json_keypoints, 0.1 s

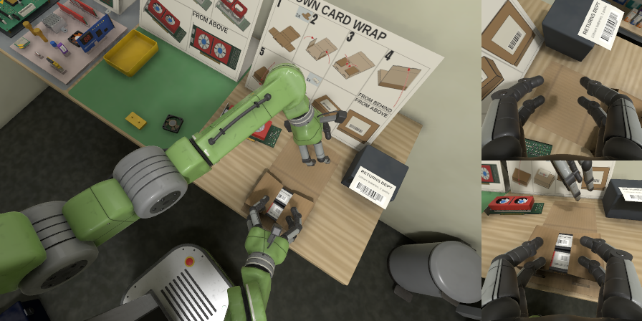R 470 16 56, 77 38 -51, 44 -90 1, 56, tips 18 -36 147, 18 36 146, -18 35 146, -18 -36 146. L 666 60 79, 29 -46 -84, -78 -62 7, 55, tips 18 35 146, 18 -36 146, -18 -36 147, -18 36 147. Base. Camera 318 0 717, 24 25 -94, 76 -65 2
{"right": {"points": [377.8, -29.5, 117.1, 453.4, 50.0, 55.3, 487.2, -18.2, 55.8], "thumb": [18.4, -35.9, 146.9], "index": [18.4, 36.1, 146.2], "middle": [-18.4, 35.2, 146.5], "ring": [-18.4, -35.7, 146.2]}, "left": {"points": [631.8, 115.3, 179.9, 636.6, 36.5, 82.0, 695.6, 83.1, 76.4], "thumb": [18.4, 35.5, 146.5], "index": [18.4, -36.0, 146.3], "middle": [-18.4, -36.3, 146.6], "ring": [-18.4, 35.8, 146.5]}, "base": [0.0, 0.0, 0.000]}

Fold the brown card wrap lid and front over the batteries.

{"right": {"points": [378.8, -30.6, 107.4, 453.3, 48.9, 44.3, 487.1, -19.3, 44.3], "thumb": [18.4, -36.0, 146.9], "index": [18.4, 35.4, 146.3], "middle": [-18.4, 35.9, 147.4], "ring": [-18.4, -36.7, 146.6]}, "left": {"points": [655.9, 97.5, 175.0, 666.4, 19.5, 76.8, 720.0, 72.1, 69.8], "thumb": [18.4, 35.4, 146.4], "index": [18.4, -36.2, 146.4], "middle": [-18.4, -35.9, 146.6], "ring": [-18.4, 35.9, 146.4]}, "base": [-0.1, 0.0, 0.000]}
